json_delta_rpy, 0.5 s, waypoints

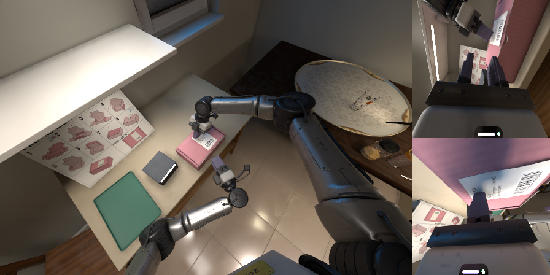R 565 -112 872, -20 35 -91, -87 -49 0, 0. L 393 -140 898, 99 11 -1, -1 0 -100, 30. Base. Head -22 61. Camera 221 -24 1490, 44 -18 -88, -37 -93 0

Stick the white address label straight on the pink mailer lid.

{"right": {"position": {"x": -33.6, "y": -19.3, "z": 3.9}, "rotation": {"roll": -0.1, "pitch": 0.2, "yaw": -0.1}}, "left": {"position": {"x": -39.8, "y": 35.7, "z": 23.9}, "rotation": {"roll": 0.1, "pitch": -0.2, "yaw": 0.2}, "grip": 0.54}, "base": {"forward": -0.1, "left": 0.0, "turn_left": 0.0}}
